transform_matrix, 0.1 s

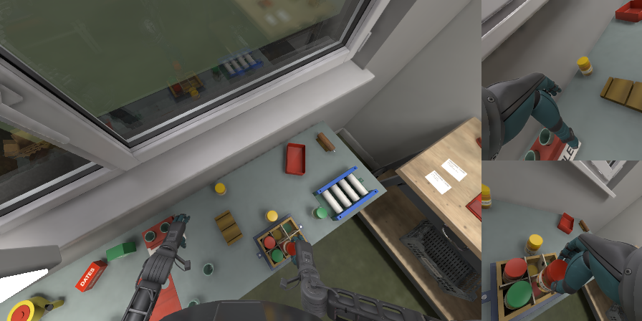R 134 -223 965, 0 1 -100, 97 -25 0, 44, tips 15 15 124, 24 73 125, 6 73 125, -10 42 56. L 201 241 953, 0 0 -100, -100 0 0, 96, tips 15 12 123, 21 -106 124, 4 -106 125, -13 -107 122. Base. Head 0 69. Camera 216 0 1774, 36 0 -93, 0 -100 0
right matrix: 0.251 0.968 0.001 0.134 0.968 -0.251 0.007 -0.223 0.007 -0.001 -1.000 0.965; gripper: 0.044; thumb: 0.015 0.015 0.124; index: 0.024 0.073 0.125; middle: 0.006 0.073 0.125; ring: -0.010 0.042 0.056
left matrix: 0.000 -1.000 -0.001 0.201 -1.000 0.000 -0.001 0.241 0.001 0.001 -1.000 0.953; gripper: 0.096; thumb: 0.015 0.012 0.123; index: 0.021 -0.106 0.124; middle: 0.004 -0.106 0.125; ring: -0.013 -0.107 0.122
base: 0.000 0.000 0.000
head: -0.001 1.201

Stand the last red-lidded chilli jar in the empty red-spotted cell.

right matrix: 0.252 0.968 0.000 0.130 0.968 -0.252 0.007 -0.225 0.006 -0.002 -1.000 0.952; gripper: 0.029; thumb: 0.018 0.050 0.114; index: 0.022 0.055 0.120; middle: 0.006 0.055 0.119
left matrix: -0.001 -1.000 0.000 0.202 -1.000 0.001 0.000 0.241 0.000 0.000 -1.000 0.953
